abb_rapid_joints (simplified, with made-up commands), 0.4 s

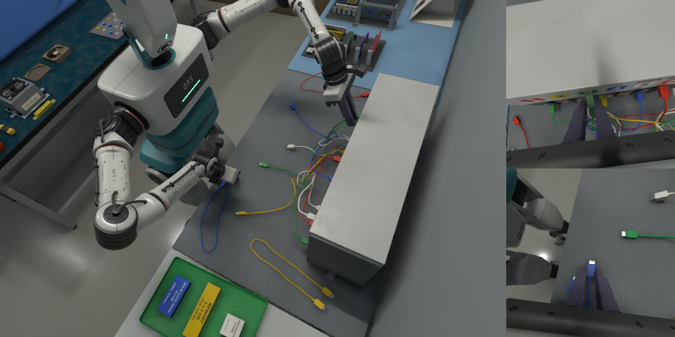R joints 104 46 -126 136 78 -45 -3, 289 -94 16, -1 34 -94, 100 4 0, 18. L joints 114 34 -112 87 91 -68 53, 617 190 184, 41 0 -91, 0 -100 0, 16. Torso joints 322. Base. Camera 712 -481 968, -33 41 -85, 88 46 -13
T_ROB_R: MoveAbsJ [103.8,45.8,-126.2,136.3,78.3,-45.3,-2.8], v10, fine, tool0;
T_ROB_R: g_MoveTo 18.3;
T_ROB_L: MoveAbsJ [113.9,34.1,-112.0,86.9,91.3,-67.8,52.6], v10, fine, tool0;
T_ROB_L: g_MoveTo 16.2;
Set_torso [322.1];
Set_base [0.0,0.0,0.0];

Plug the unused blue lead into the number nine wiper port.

T_ROB_R: MoveAbsJ [105.8,47.1,-125.3,137.5,80.5,-46.4,-2.7], v20, fine, tool0;
T_ROB_R: g_MoveTo 0.1;
T_ROB_L: MoveAbsJ [114.0,34.0,-112.2,87.3,90.7,-67.6,53.2], v10, fine, tool0;
T_ROB_L: g_MoveTo 30.2;
Set_base [0.2,0.0,0.0];
